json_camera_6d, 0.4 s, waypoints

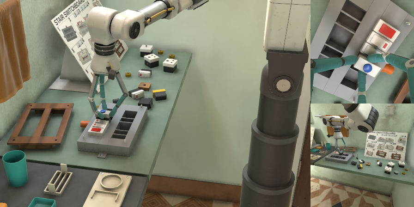R -149 28 1398, -3 86 51, -98 -13 15, 20, tips 0 -16 198, 15 8 199, -15 8 199. Base. Camera 779, -1 -87 -49
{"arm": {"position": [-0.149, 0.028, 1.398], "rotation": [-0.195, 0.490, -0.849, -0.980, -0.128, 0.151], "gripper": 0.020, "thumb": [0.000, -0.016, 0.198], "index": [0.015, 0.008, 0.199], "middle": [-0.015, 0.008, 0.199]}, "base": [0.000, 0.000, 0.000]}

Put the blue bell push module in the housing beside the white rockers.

{"arm": {"position": [-0.149, 0.031, 1.400], "rotation": [-0.195, 0.490, -0.850, -0.980, -0.129, 0.151], "gripper": 0.006, "thumb": [0.000, -0.010, 0.196], "index": [0.003, 0.004, 0.195], "middle": [-0.004, 0.002, 0.195]}, "base": [0.000, 0.000, 0.000]}
